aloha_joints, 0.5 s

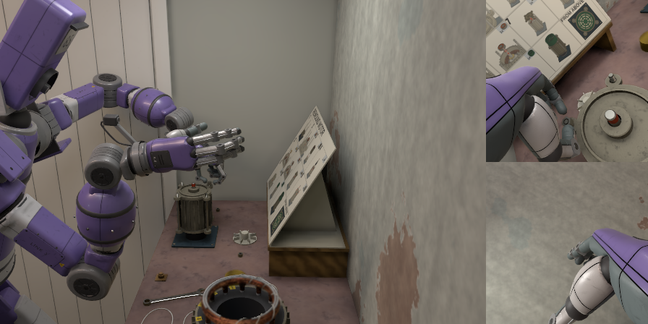R joints 60 -3 15 136 8 -70 80, 545 -237 489, 83 53 18, 52 -85 10, 96, tips 15 -12 123, 21 106 124, 4 106 125, -13 107 122. L joints 134 67 -121 108 80 -41 22, 529 266 164, 0 0 -100, -92 40 0, 9, tips 17 -30 106, 18 -64 108, 7 -44 74, -10 -40 66. Torso joints 447. Base. Camera 525 -1099 747, 7 93 -35, 100 -8 0
[2.338, 1.173, -2.108, 1.877, 1.404, -0.709, 0.378, 0.10, 0.017, -0.030, 0.106, 0.018, -0.064, 0.108, 0.007, -0.044, 0.074, -0.010, -0.040, 0.066, 1.048, -0.046, 0.258, 2.369, 0.133, -1.225, 1.388, 1.00, 0.015, -0.012, 0.123, 0.021, 0.106, 0.124, 0.004, 0.106, 0.125, -0.013, 0.107, 0.122, 0.447, 0.000, 0.000, 0.000]

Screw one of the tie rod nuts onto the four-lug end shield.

[2.199, 1.009, -1.964, 1.999, 0.918, -1.334, 1.655, 0.10, 0.017, -0.030, 0.106, 0.018, -0.064, 0.108, 0.007, -0.044, 0.075, -0.010, -0.040, 0.066, 1.027, -0.049, 0.260, 2.366, 0.136, -1.208, 1.384, 1.00, 0.015, -0.012, 0.123, 0.021, 0.106, 0.124, 0.004, 0.106, 0.125, -0.013, 0.107, 0.122, 0.451, 0.000, 0.000, 0.000]
